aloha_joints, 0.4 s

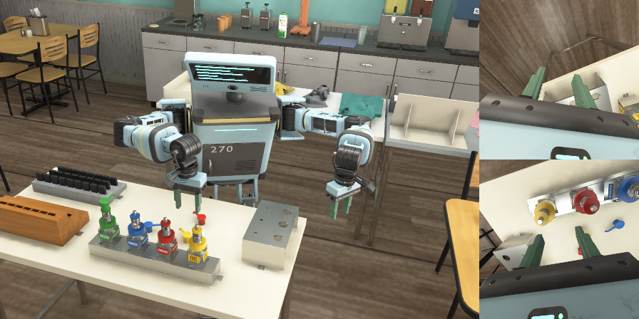R joints 132 30 -94 74 103 -99 71, 583 -202 254, 1 0 -100, -44 -90 -1, 56. L joints 128 37 -95 70 -81 97 -120, 605 290 212, 0 0 -100, 45 -89 0, 48. Torso joints 429. Base. Camera 1702 -206 1049, -86 13 -49, 13 99 3
[2.240, 0.648, -1.664, 1.217, -1.406, 1.691, -2.103, 0.44, 2.310, 0.528, -1.636, 1.294, 1.804, -1.727, 1.235, 0.51, 0.429, 0.000, 0.000, 0.000]

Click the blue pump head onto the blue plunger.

[2.241, 0.648, -1.664, 1.218, -1.406, 1.691, -2.102, 0.44, 2.259, 0.799, -1.647, 1.692, 1.762, -1.656, 1.469, 0.51, 0.428, 0.000, 0.000, 0.000]
